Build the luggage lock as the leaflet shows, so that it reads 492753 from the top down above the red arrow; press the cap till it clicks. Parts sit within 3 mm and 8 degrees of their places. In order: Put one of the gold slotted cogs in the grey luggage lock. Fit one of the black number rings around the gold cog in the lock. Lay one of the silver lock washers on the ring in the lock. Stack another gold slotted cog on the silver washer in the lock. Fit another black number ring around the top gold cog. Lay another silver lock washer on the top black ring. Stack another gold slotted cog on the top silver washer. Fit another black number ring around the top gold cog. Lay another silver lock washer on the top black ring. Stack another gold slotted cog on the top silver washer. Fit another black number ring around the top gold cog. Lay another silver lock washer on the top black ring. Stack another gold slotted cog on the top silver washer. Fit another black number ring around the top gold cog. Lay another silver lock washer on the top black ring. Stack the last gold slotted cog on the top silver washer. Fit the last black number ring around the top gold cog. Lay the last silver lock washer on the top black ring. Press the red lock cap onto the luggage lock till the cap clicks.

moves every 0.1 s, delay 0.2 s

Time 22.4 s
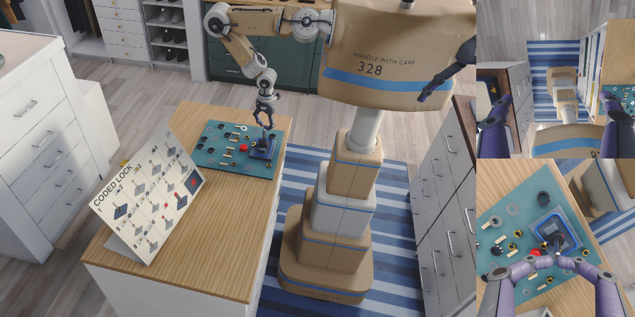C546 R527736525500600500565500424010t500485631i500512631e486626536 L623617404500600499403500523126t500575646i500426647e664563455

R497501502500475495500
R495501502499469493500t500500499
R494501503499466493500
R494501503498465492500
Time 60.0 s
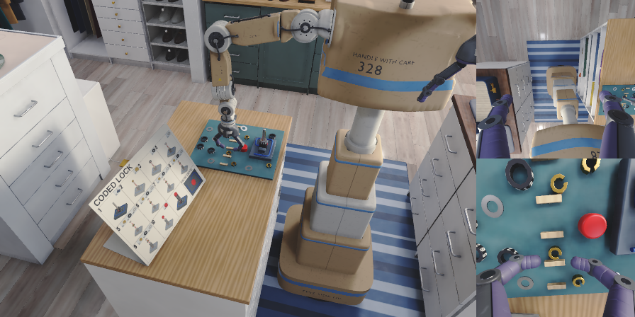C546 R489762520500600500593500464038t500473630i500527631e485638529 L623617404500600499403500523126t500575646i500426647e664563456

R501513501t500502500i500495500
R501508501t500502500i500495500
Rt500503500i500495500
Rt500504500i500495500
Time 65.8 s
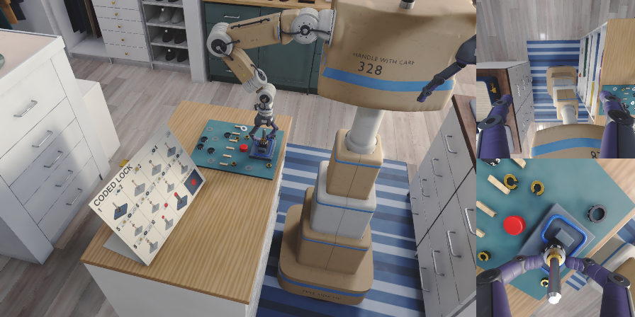C546 R528752525500600500593500537033t500473630i500523630e487642531 L623617404500600499403500523126t500575646i500426647e664563455

R500471501500503500500
R497471501500504500500
R487478502500504500500t500501499
R476486502500504500500
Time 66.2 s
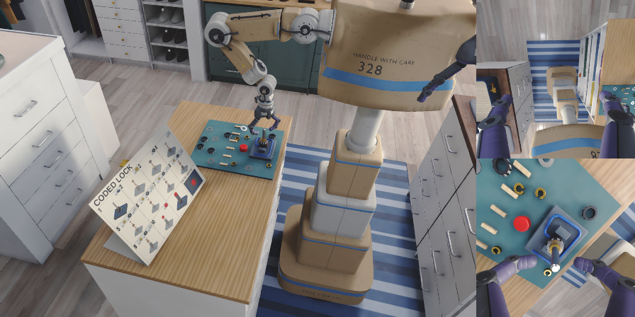C546 R527741525500600500594500534049t500467631i500532630e485633533 L623617404500600499403500523126t500575646i500426647e664563455

R463493504500505500500e503463508
R455499505500505500500e504468508
R450501506500505500500e505474508
R446501505500504500500e504480504
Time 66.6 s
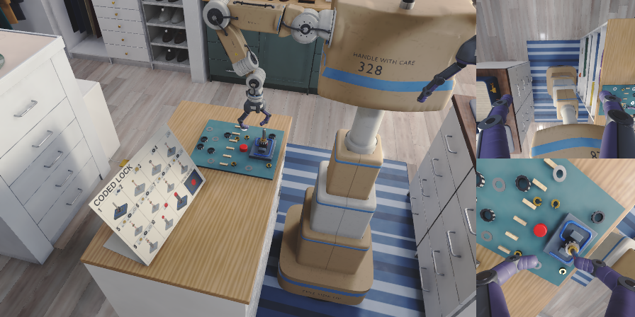C546 R514736526500600500596500528048t500468630i500532630e485619535 L623617404500600499403500523126t500575646i500426647e664563455

R446504505500504500500
R446510505500505501500
R447519505500505501500
R448527505500505501500
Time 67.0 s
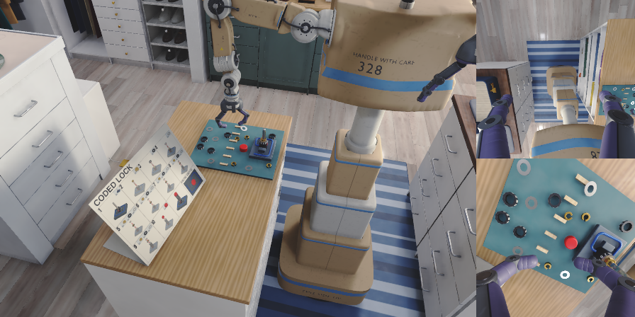C546 R491737528500600500598499522048t500468630i500532630e487612537 L623617404500600499403500523126t500575646i500426647e664563456

R450534504500504501500
R452539504500504501500
R462536504500503501500
R473531504500502501500
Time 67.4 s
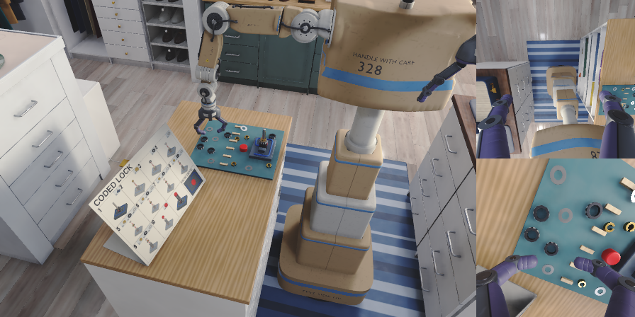C546 R468750530501600500599499515048t500468630i500532630e485624533 L623617404500600499403500523126t500575646i500426647e664563455

R485522503
R494514502500501502500
R499507501
R501503501500500501500
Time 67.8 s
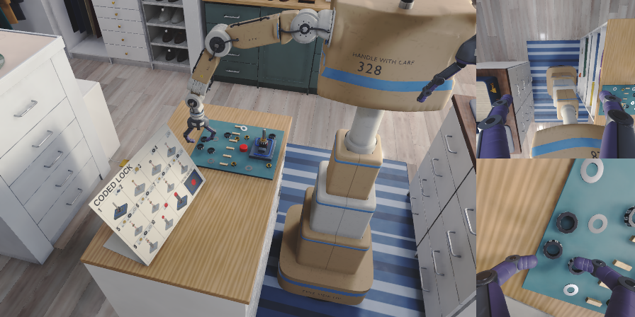C546 R457761530501600500599499512048t500468630i500532630e486641529 L623617404500600499403500523126t500575646i500426647e664563456

hold
R501500501
R501502500t500504500i500495500
R501509500
R501516501i500495500
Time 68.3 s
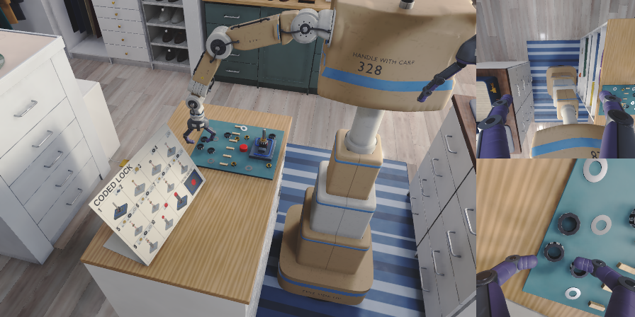C546 R457762531500600500599500512048t500468630i500532630e487643529 L623617404500600499403500523126t500575646i500426647e664563456

R501517501t500506500i500495500
R501513501i500495500
R501507501i500495500
R501503500t500502500i500495500
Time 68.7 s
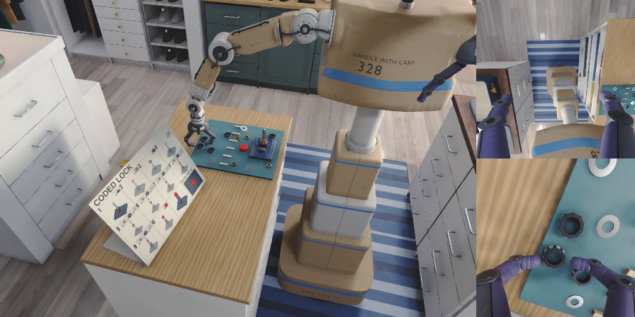C546 R457767530500600500599500512037t500473630i500527630e488649528 L623617404500600499403500523126t500575646i500426647e664563455

Rt500497500i500499500
Rt500498500
R501501501
Rt500502500i500498500
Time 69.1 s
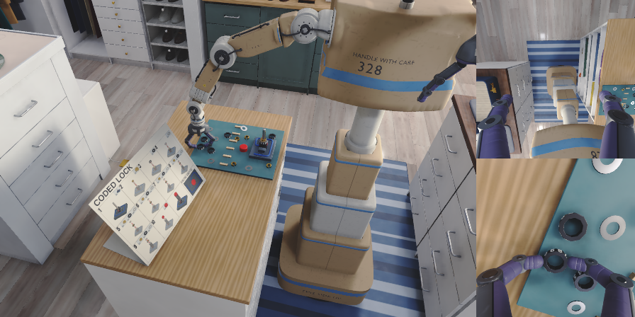C546 R457769530500600500599500512032t500475630i500523630e489652527 L623617404500600499403500523126t500575646i500426647e664563456

R501501501
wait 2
R502497501
R503491500500499500500
R509480500i500498499
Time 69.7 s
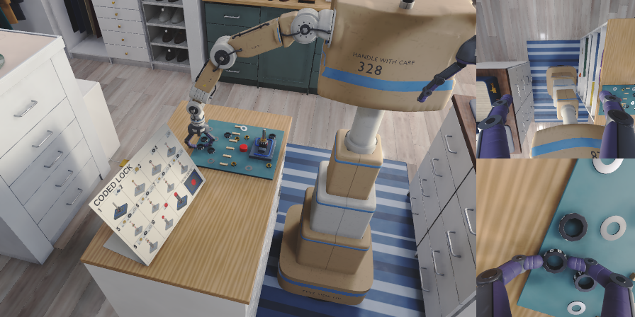C546 R457769531500600500599500512031t500475630i500522631e489652527 L623617404500600499403500523126t500575646i500426647e664563456

R520471500500499500500
R534463498500498500500
R545460497500497500500
R554457497500495499500
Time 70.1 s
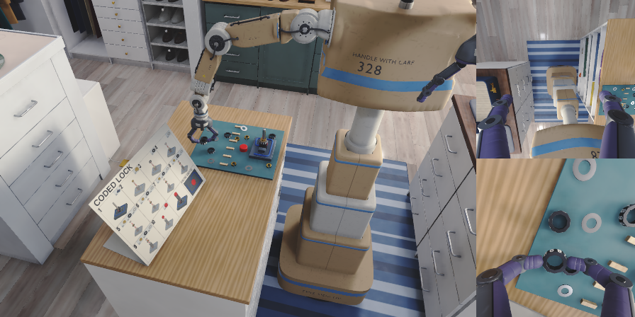C546 R462759530499600500599501513030t500475630i500522630e486640530 L623617404500600499403500523126t500575646i500426647e664563456

R557460496499494499500
R559466496499493499500e506463511
R559475497500493498500
R558485497500494498500
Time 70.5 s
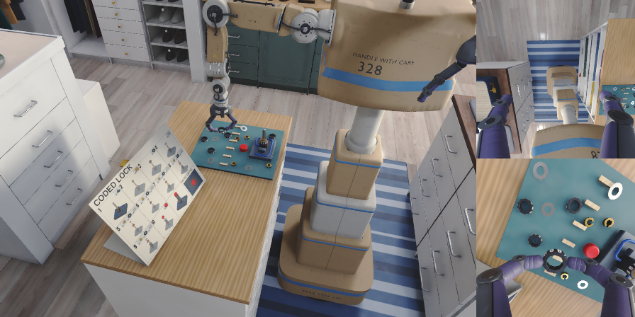C546 R485741528498600500598502521030t500475630i500522630e485618535 L623617404500600499403500523126t500575646i500426647e664563455

R559493496500494499500
R556498497500494499500
R553500497500494499500
R543502498499495500500
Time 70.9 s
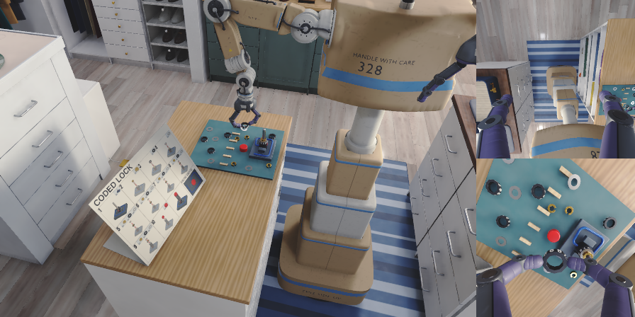C546 R510735526499600500595500530030t500475630i500522630e486614536 L623617404500600499403500523126t500575646i500426647e664563456

R533504499499496500500
R519504500
R509503500500499499500
R504502500
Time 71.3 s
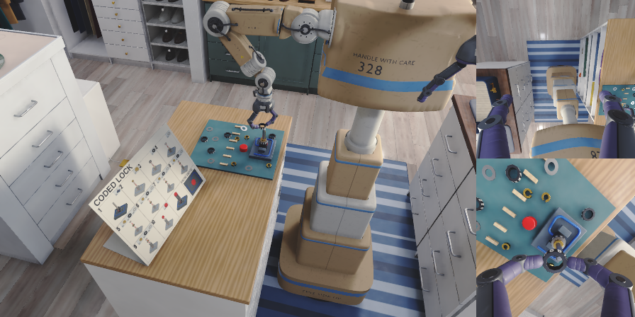C546 R526735525500600500593500536030t500475630i500522630e485625534 L623617404500600499403500523126t500575646i500426647e664563456

hold
hold
R501501502
hold
hold
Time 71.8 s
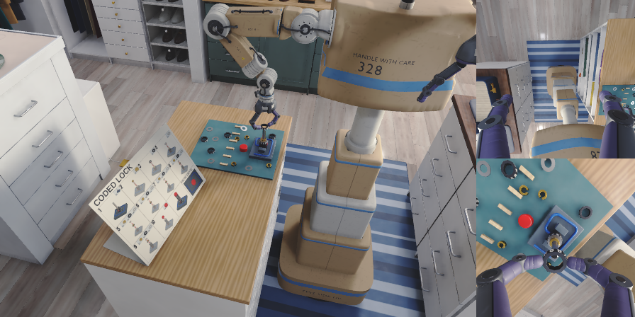C546 R528736525501600500593500537030t500475630i500522630e485627534 L623617404500600499403500523126t500575646i500426647e664563456

R501503501t500502499i500497499
R501505501500499501500
R501510501
R501515501t500502499
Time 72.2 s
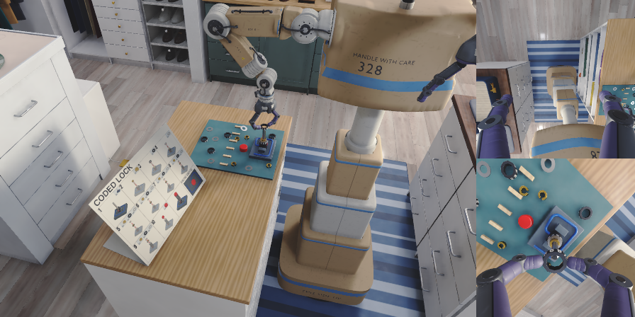C546 R527736525501600500593500537030t500475630i500522630e485627534 L623617404500600499403500523126t500575646i500426647e664563456

R502520501
R502523501i500496499
R501522501
R501520501
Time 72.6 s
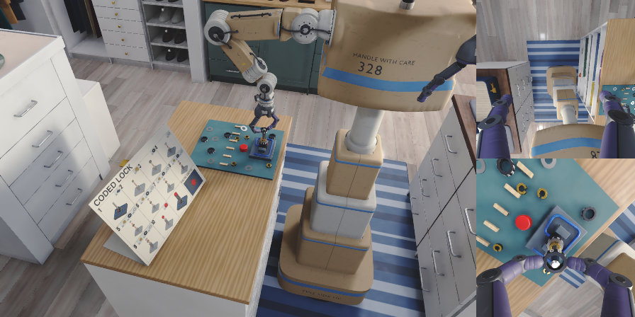C546 R527742525500600500593500538030t500476630i500522630e485633533 L623617404500600499403500523126t500575646i500426647e664563456

R501514501
R501509501
R501507501
R501506501
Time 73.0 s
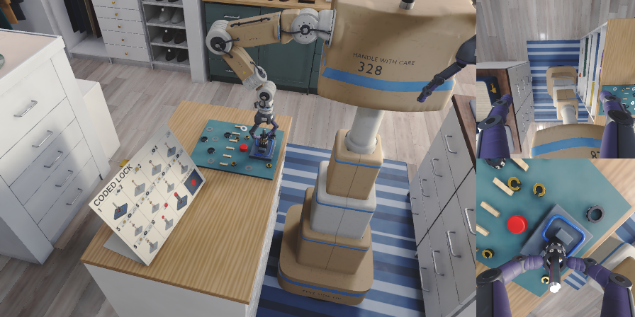C546 R527750525500600500593500538029t500476630i500522630e486640531 L623617404500600499403500523126t500575646i500426647e664563456

R501506501
R501506501
hold
hold
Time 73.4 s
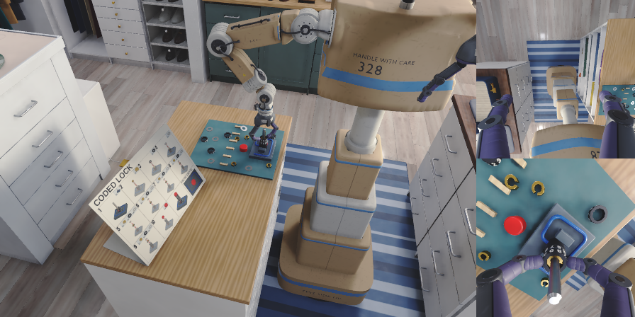C546 R527753525500600500593500538029t500476630i500522630e487642531 L623617404500600499403500523126t500575646i500426647e664563456

hold
Rt500501500i500498500
R501500501t500501500i500499500
R501499501t500498500i500502500
R502498501t500495500i500504499
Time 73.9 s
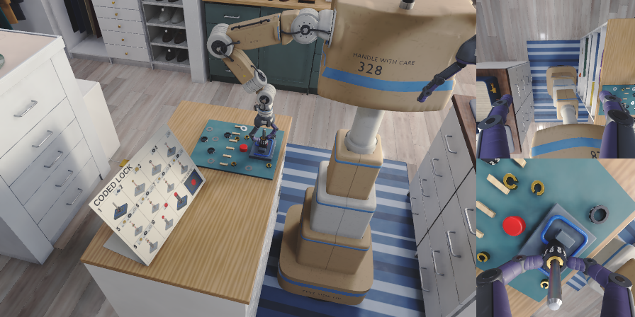C546 R527754525500600500593500538030t500475630i500522631e487643531 L623617404500600499403500523126t500575646i500426647e664563456

R502496501i500504499
R501493501t500498500i500504500
R501483500
R501473500t500501500
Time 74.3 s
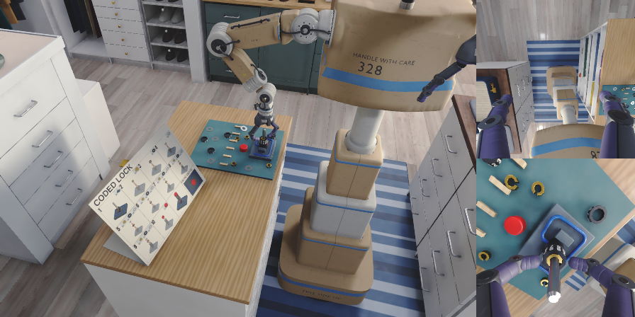C546 R527752525500600500593500538038t500471630i500525630e487642531 L623617404500600499403500523126t500575646i500426647e664563456

R501470501
R500472501
R493480498
R483489495
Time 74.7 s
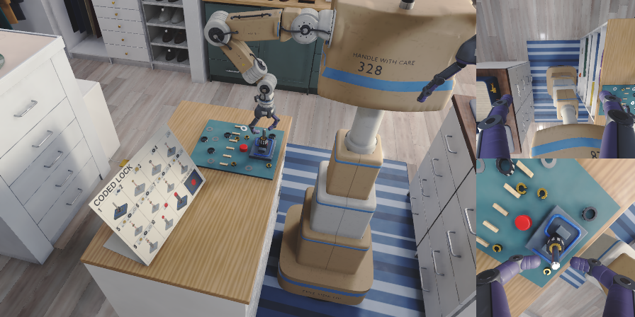C546 R527740525500600500593500538039t500472630i500527631e485633533 L623617404500600499403500523126t500575646i500426647e664563456

R469496492
R458500489
R451503487
R446507485
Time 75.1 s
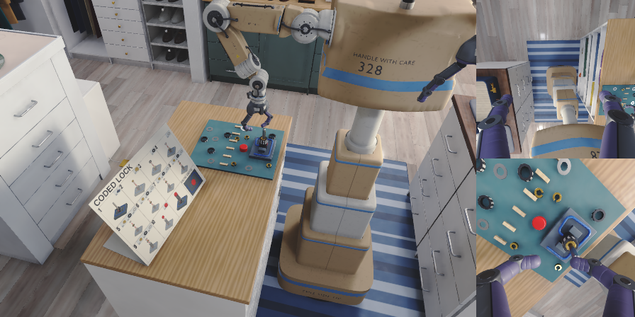C546 R517736522500600500593500538039t500472630i500527631e485621534 L623617404500600499403500523126t500575646i500426647e664563456

R447516485
R446525484
R446534484
R449540485
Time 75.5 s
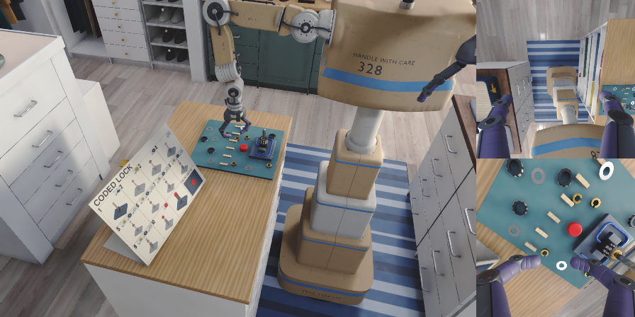C546 R494741515500600500593500538039t500472630i500527631e485618534 L623617404500600499403500523126t500575646i500426647e664563456

R460539489
R470534492
R483524495
R493515498
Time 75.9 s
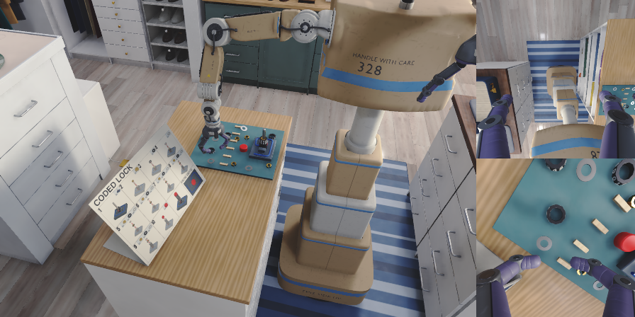C546 R473757510501600500593499538039t500472630i500527631e485634529 L623617404500600499403500523126t500575646i500426647e664563456

R499507501
hold
R501501501
hold
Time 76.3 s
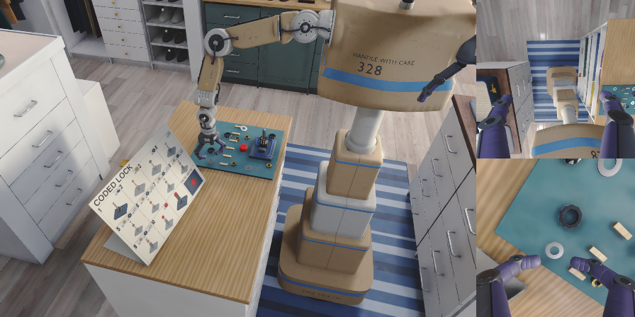C546 R470762508500600500593500538039t500472630i500527631e486642526 L623617404500600499403500523126t500575646i500426647e664563456

R501502500t500501500i500499500
R501507500t500503499i500497499
R501513500t500501500i500499500
R501515501t500502499i500497499e502511492
R501514501t500499500i500500501
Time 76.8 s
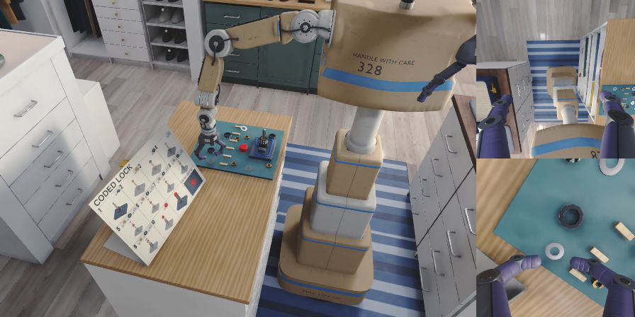C546 R470763508500600500593500538037t500473630i500526630e486643525 L623617404500600499403500523126t500575646i500426647e664563456

R501509500t500501500i500497500
R501506501t500501500i500497499
Rt500501500i500501500
Ri500502501
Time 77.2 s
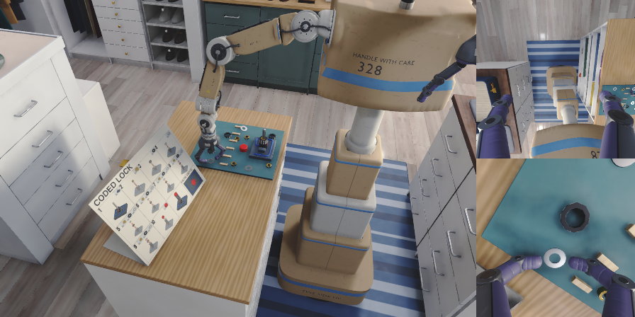C546 R470769508500600500593500538035t500474630i500525630e487648523 L623617404500600499403500523126t500575646i500426647e664563456

Rt500500501i500502501
hold
Rt500505501i500496501
hold
R501500501
R501501501t500503500i500495500
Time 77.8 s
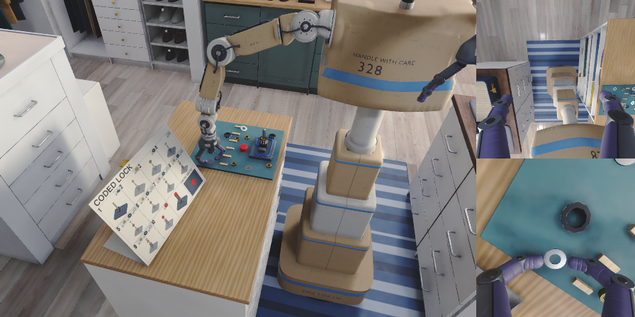C546 R470769508500600500593500538030t500477630i500523630e487648522 L623617404500600499403500523126t500575646i500426647e664563456

Rt500503500i500495500
Ri500498500
R501502501t500499499i500497499
Ri500497498
Rt500501499i500496499
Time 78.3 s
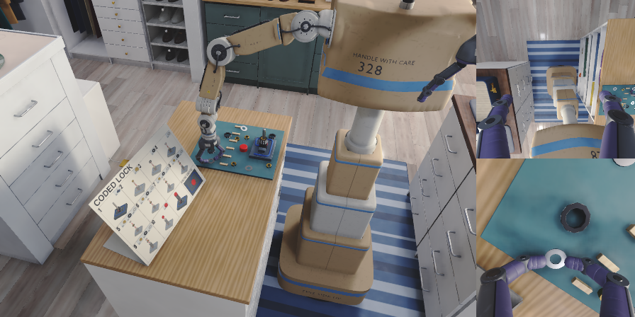C546 R470769508500600500593500538023t500480631i500520631e487648523 L623617404500600499403500523126t500575646i500426647e664563456

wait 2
R501500500
R501498501
R501495501i500498499
R503491501t500501499
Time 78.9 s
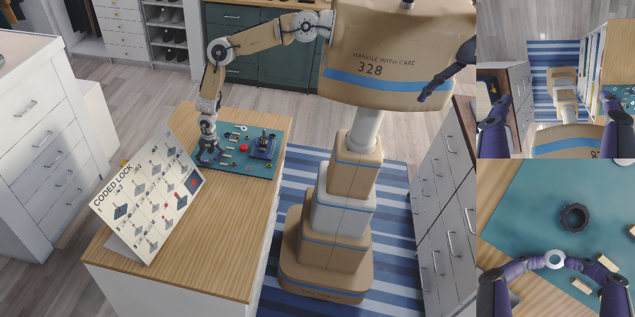C546 R470769508500600500593500538023t500479630i500519631e487648522 L623617404500600499403500523126t500575646i500426647e664563456

R511482503
R520471506
R533463510t500501500
R544460513
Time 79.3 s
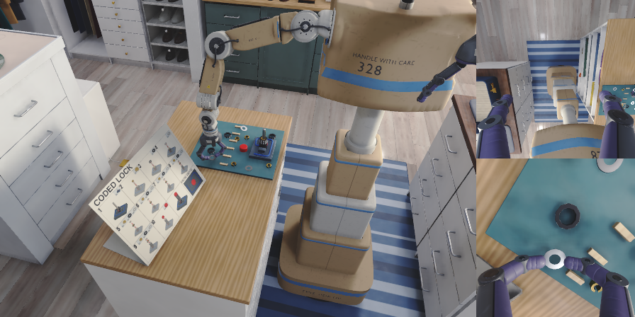C546 R473763509499600500593500538023t500479630i500519631e486643525 L623617404500600499403500523126t500575646i500426647e664563456

R552458515
R556460517
R557467517
R558475518
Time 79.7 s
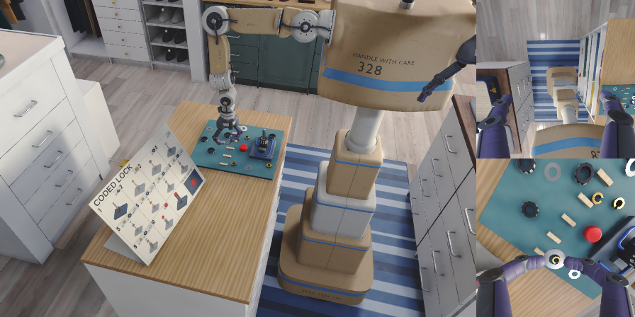C546 R492745514499600500593501538023t500478630i500518631e485625532 L623617404500600499403500523126t500575646i500426647e664563456

R556486517
R553494516
R543499513
R533502510
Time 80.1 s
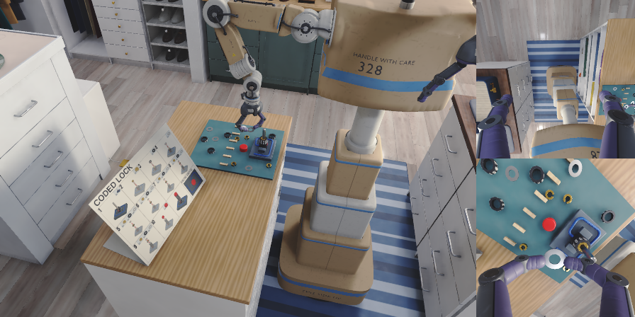C546 R516735521499600500593501538023t500478630i500518631e485618535 L623617404500600499403500523126t500575646i500426647e664563456

R520504507
R510504504
hold
hold
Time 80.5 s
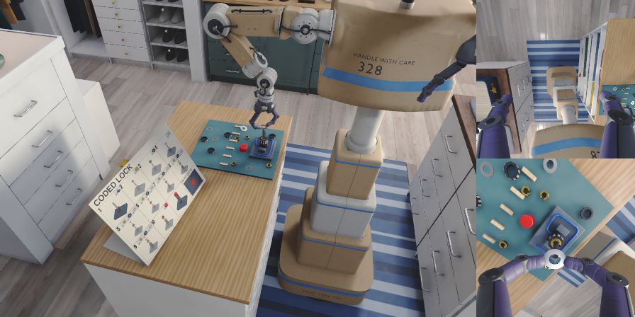C546 R527736525500600500593500537023t500478630i500518631e485626534 L623617404500600499403500523126t500575646i500426647e664563456

hold
R502502501501500501500
R502504500501500502500
R501507500
R501510501
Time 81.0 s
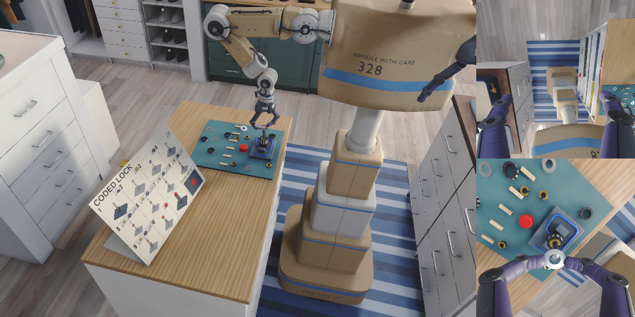C546 R528736525499600501593500538023t500478630i500518631e485628534 L623617404500600499403500523126t500575646i500426647e664563456

R502511501
R502513501
R502518501
R501523501
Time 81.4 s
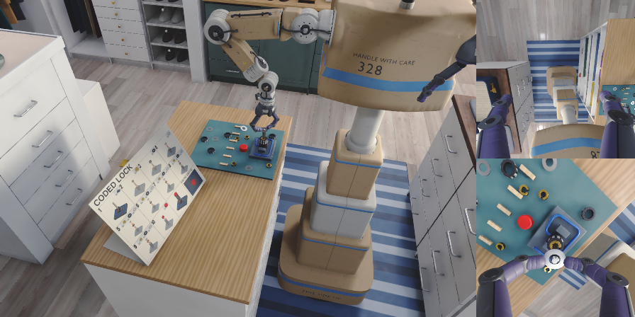C546 R528740525498600501593501538023t500478630i500518631e485632533 L623617404500600499403500523126t500575646i500426647e664563456

R501521501
R501514502
R501509502
R501507501
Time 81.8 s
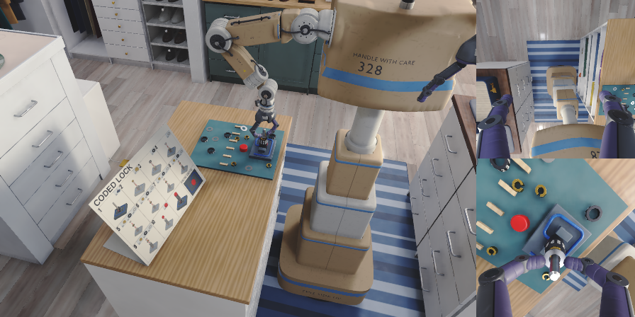C546 R528748525498600501593501538023t500478630i500518631e486639531 L623617404500600499403500523126t500575646i500426647e664563456

R501505501
R501503501
hold
hold
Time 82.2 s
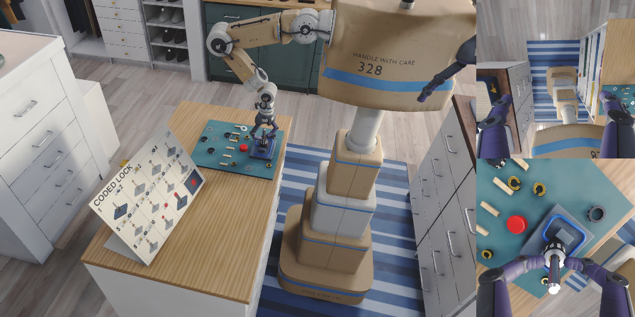C546 R528751525498600501593501538023t500478630i500518631e487641531 L623617404500600499403500523126t500575646i500426647e664563456

Ri500499500
R502500501t500501500i500499500
R502499501t500498500i500502500
R501498501t500495500i500505500
R501497499t500492500i500509500
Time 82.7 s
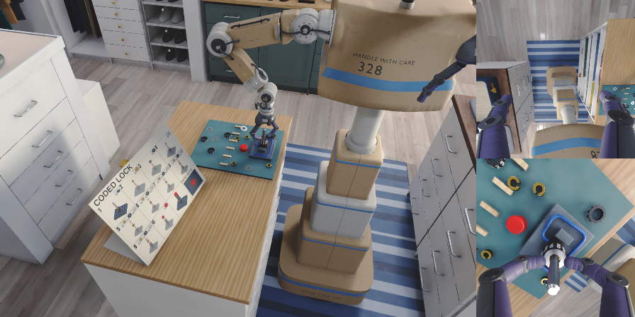C546 R528751525498600501593501538023t500479630i500519631e487642531 L623617404500600499403500523126t500575646i500426647e664563456

R502494497
R503486494500502500500t500497500
R503478490500505500500
R504475484500509500500
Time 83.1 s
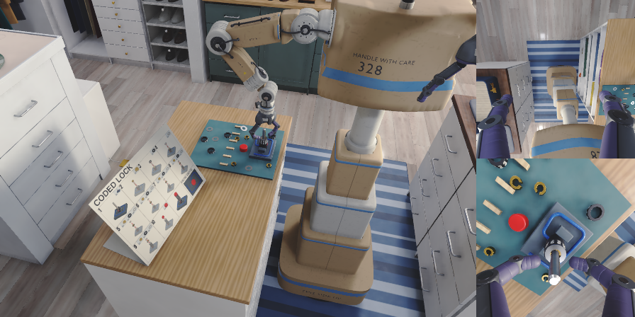C546 R528748524498600501593501537039t500471630i500526631e486640531 L623617404500600499403500523126t500575646i500426647e664563456

R506477481500512500500t500501500
R506488479500514500500
R505501478500516500500
R505516477500517500500
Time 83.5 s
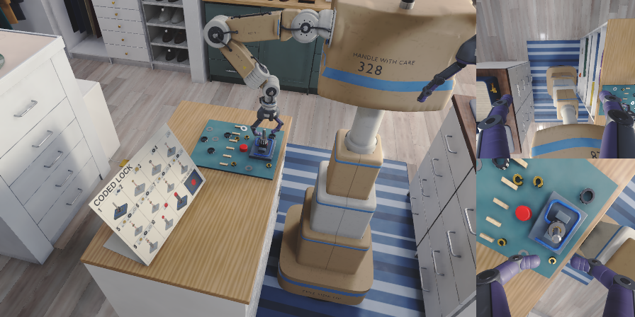C546 R530738516499600501597501524040t500471630i500528631e485634530 L623617404500600499403500523126t500575646i500426647e664563456

R504528478500517500500
R505536480500517500500e505528480
R505538481499515500500e508526481
R504535485499511500500e508522486
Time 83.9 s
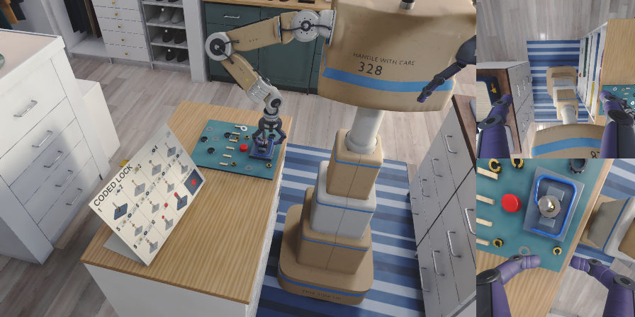C546 R531746506499600501600501499039t500472630i500528631e486644524 L623617404500600499403500523126t500575646i500426647e664563456

R504529490500508500500
R503521495500505500500
R502513498
R501506501499501500500
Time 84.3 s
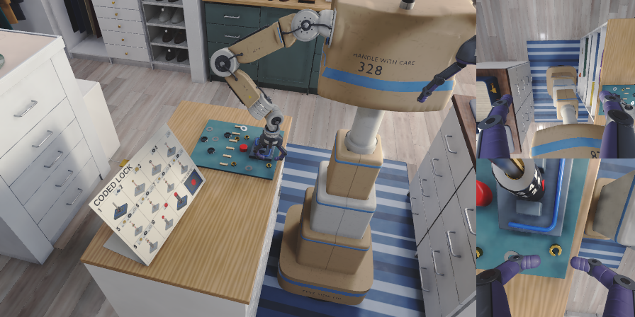C546 R533760499500600501599501483039t500472630i500528631e490655517 L623617404500600499403500523126t500575646i500426647e664563456

hold
hold
hold
R501510500t500505500i500495500
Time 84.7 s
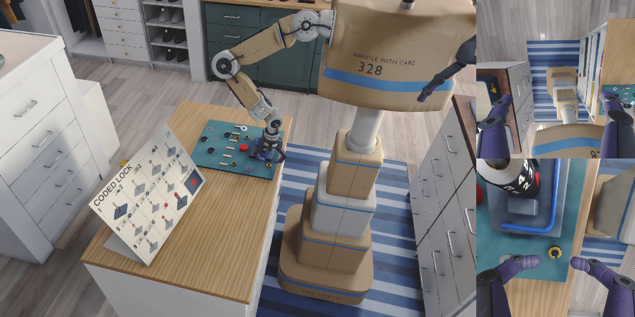C546 R533762499500600500598500481039t500472630i500528631e491657516 L623617404500600499403500523126t500575646i500426647e664563456

R501518500500499500500
R501518501i500495500
R501513501t500503500i500495500
R501507501i500495500
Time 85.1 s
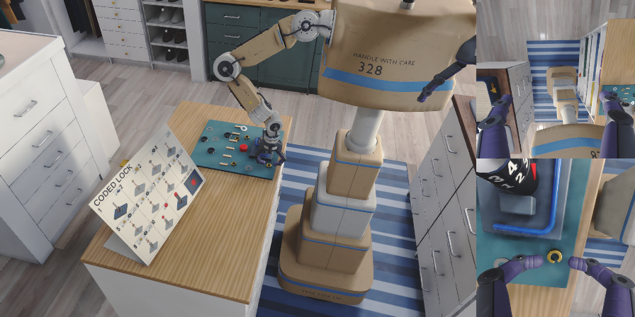C546 R533767499500600500598500482031t500476630i500524631e492659516 L623617404500600499403500523126t500575646i500426647e664563456

Rt500502500i500495500
R501502501t500503500i500495500
Rt500504500i500495500
Ri500495500
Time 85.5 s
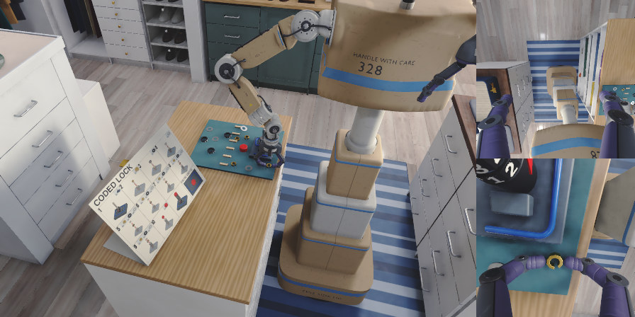C546 R532769499500600500598500482023t500478630i500518631e493661516 L623617404500600499403500523126t500575646i500426647e664563456

Rt500501500i500498500
Rt500500499i500498499
hold
R501501501i500499499
R501497501
R500491501
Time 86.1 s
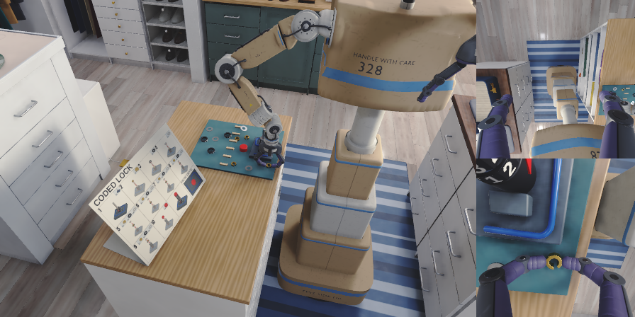C546 R533769499500600500598500482019t500480630i500515631e493661516 L623617404500600499403500523126t500575646i500426647e664563456

R500482504500498500500t500502500i500498500
R500474509500495500500
R499466515500488500500i500498499
R498461520500480500500
